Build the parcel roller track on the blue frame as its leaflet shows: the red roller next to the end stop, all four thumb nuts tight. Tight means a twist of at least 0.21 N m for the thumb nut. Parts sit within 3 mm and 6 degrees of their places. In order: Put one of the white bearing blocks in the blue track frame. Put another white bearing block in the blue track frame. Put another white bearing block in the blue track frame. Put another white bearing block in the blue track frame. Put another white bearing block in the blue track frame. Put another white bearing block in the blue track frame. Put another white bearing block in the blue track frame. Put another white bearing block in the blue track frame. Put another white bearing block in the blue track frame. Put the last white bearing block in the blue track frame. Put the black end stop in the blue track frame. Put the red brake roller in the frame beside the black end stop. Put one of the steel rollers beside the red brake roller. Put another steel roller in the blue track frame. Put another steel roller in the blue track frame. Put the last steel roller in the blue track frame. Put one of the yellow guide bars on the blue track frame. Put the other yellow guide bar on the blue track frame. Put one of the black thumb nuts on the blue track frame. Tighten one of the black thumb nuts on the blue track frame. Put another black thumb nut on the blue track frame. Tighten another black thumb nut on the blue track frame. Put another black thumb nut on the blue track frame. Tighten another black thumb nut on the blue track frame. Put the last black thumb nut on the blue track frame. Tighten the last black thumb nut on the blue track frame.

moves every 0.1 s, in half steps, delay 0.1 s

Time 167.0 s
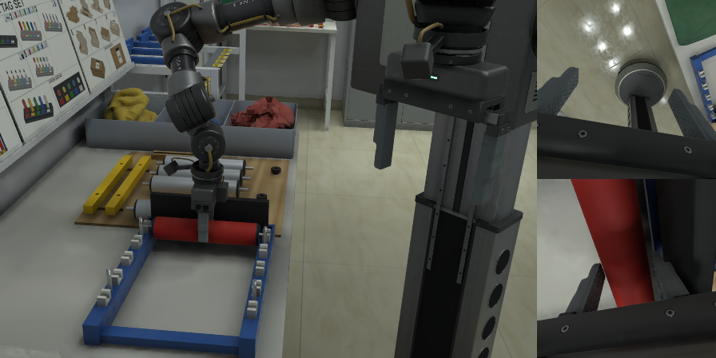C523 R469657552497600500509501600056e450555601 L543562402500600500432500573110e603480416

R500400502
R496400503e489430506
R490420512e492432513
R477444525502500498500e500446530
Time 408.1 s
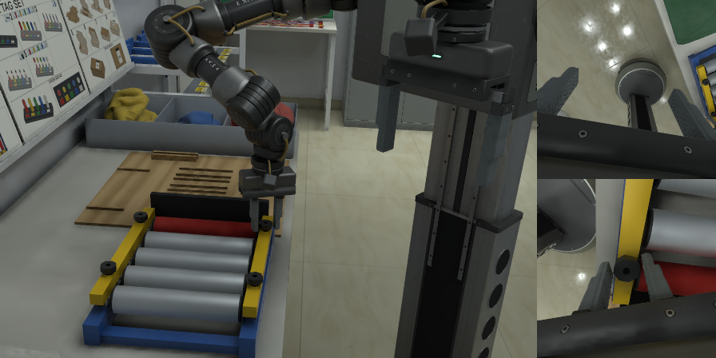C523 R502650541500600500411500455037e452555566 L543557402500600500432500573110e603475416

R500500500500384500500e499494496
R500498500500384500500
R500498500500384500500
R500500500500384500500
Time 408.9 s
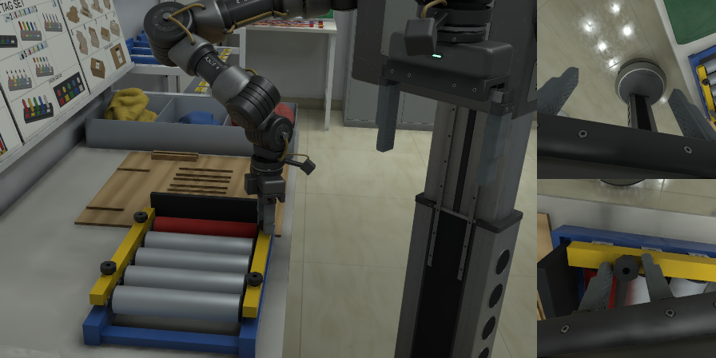C523 R502650541500600500536500407037e452553565 L543557402500600500432500573110e603475416

R500500502500470500500
hold
hold
R500500500500500500463
hold
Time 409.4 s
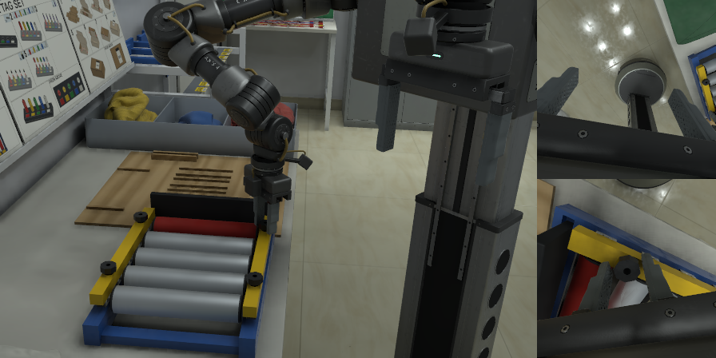C523 R502650541500600500556500417037e452553565 L543557402500600500432500573110e603475416

hold
hold
R500500500502508500500
R500500500502546500500
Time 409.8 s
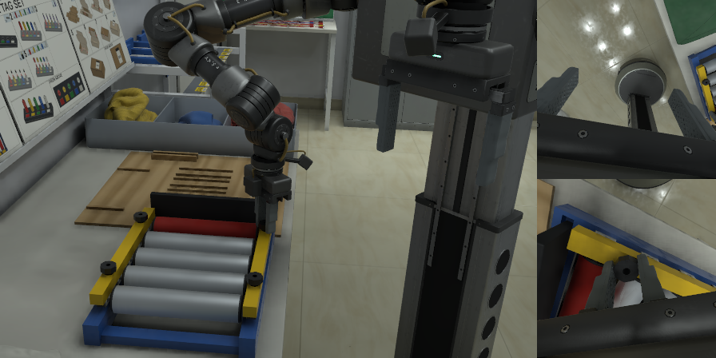C523 R502650541500600500556500417027e452553565 L543557402500600500432500573110e603475416

R500500500500588500500e500500498
R500500500500614500500
R500500500500618500500
R500500500500618500500
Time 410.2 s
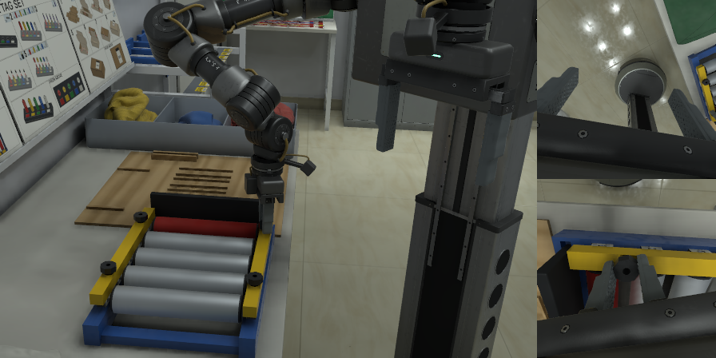C523 R502650541500600500510500401027e452554565 L543557402500600500432500573110e603475416

R500500500500618500500
R500500500500620500500e498500502
R500500500500620500500
R500500500500620500500
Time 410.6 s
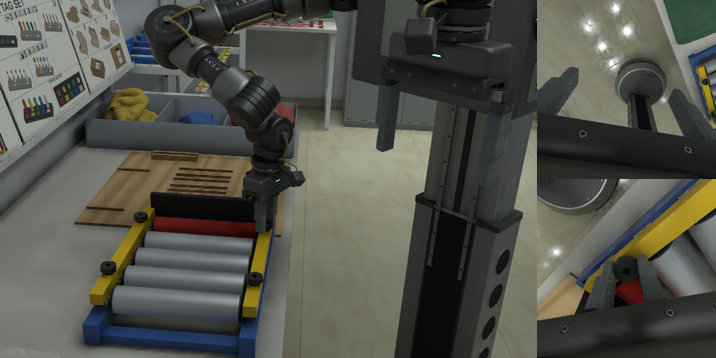C523 R502650541500600500435500424027e452555566 L543557402500600500432500573110e603475416

R500498500500620500500
R500498500500620500500e500502502
R500498500500622500500
R500498500500620500500
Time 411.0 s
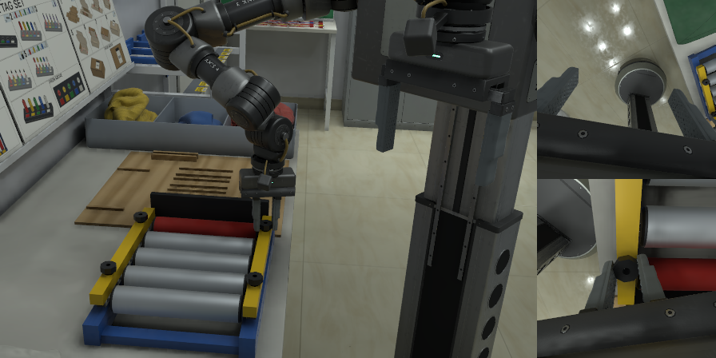C523 R502650541500600500400500495027e452556566 L543557402500600500432500573110e603475416

R500498500500618500500e499502504
R500498500500620500500
R500498500500618500500
R500498500500620500500e500500502
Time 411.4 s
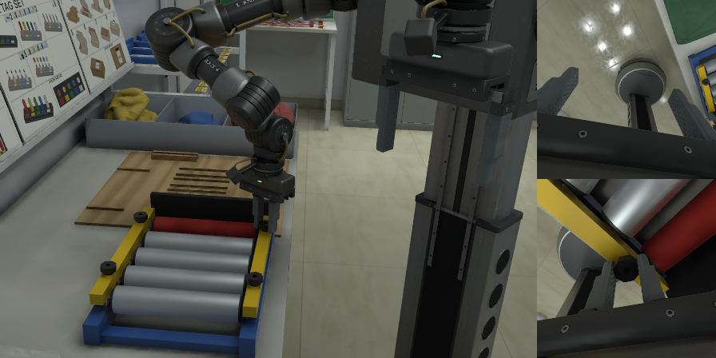C523 R502650541500600500428500569027e452556567 L543557402500600500432500573110e603475416

R500498500500620500500
R500498500500620500500
R500498500500620500500
R500498500500620500500e500502502
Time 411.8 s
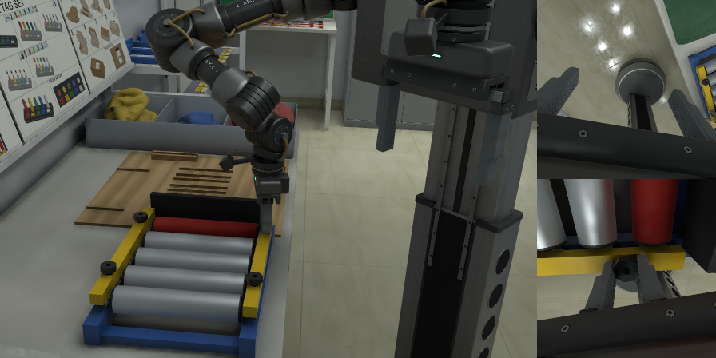C523 R502650541500600500501500600027e452557568 L543557402500600500432500573110e603475416

R500498500500620500500
R500498500500620500500
R500498500500620500500
R500498500500620500500e500500500
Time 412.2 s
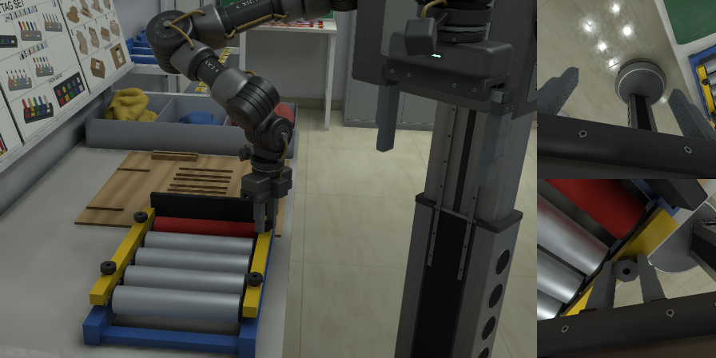C523 R502650541500600500580500560027e453559569 L543557402500600500432500573110e603475416

R500498500500614500500
R500498500500576500500
R500498500500534500500
hold
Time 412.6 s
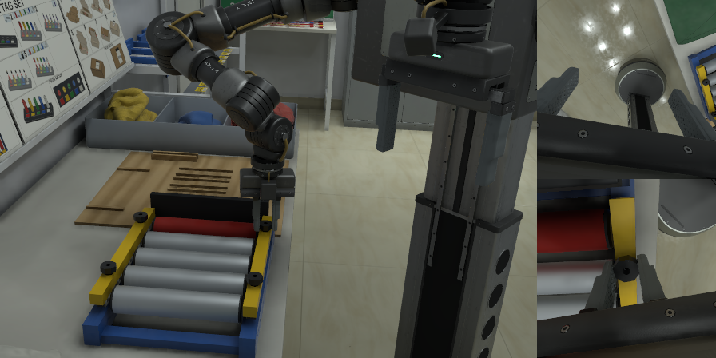C523 R502650541500600500600500505027e453559569 L543557402500600500432500573110e603475416

hold
R500498500500504500517
hold
hold
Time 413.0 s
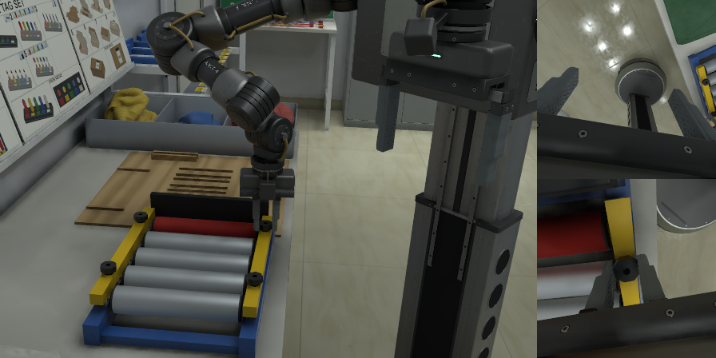C523 R502650541500600500600500501027e453559569 L543557402500600500432500573110e603475416

hold
R500496502
R500476502
R500450500e490450475
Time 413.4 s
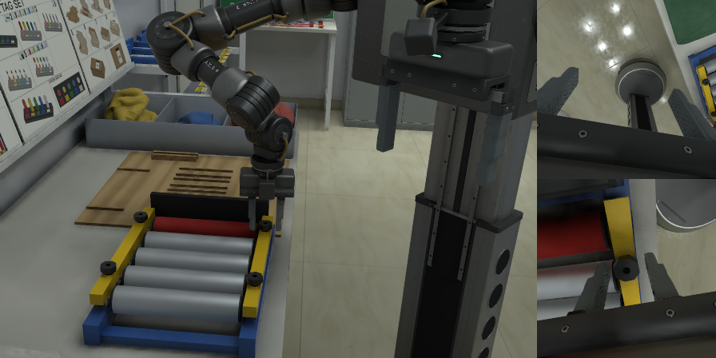C523 R502650541500600500600500500044e453559569 L543557402500600500432500573110e603475416

R502424498e486414456
R502406498e488386445
R500402502e490386459
R502408502e495392466
